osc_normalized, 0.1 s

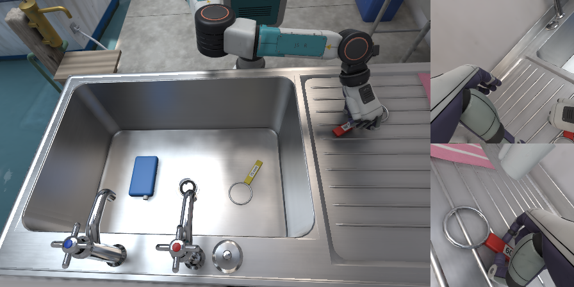R 545 260 274, 0 0 -100, 87 50 0, 4, tips 18 30 104, 18 65 105, 7 32 70, -8 29 65, -17 31 56. L 586 316 520, 0 0 -100, -98 20 0, 93, tips 15 10 122, 21 -103 119, 4 -105 123, -13 -106 119, -28 -102 98. Camera 946 -63 886, -49 -9 -87, -4 100 -8

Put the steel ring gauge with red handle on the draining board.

[0.000, 0.000, 0.000, 0.000, 0.000, 0.000, 0.88, 0.000, -0.007, 0.000, 0.000, 0.000, 0.000, 0.000, 0.000, 0.000, 0.000, 0.004, -0.007, 0.000, 0.000, 0.000, 0.000, 0.000, 0.000, 0.000, 0.000, 0.000, -1.00, 0.000, 0.000, 0.000, 0.000, 0.000, 0.000, 0.000, 0.000, 0.000, 0.000, 0.000, 0.000, 0.000, 0.000, 0.000]
